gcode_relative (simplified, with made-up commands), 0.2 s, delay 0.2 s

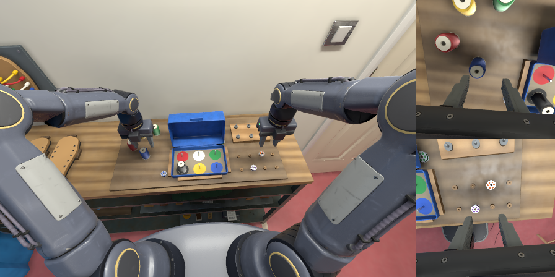R 417 -251 165, 0 0 -100, 0 -100 0, 40. L 484 221 108, -1 0 -100, 0 -100 0, 52. Base. Head -4 53. Camera 47 -5 716, 59 -4 -80, -7 -100 0

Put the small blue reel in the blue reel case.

G4 P0
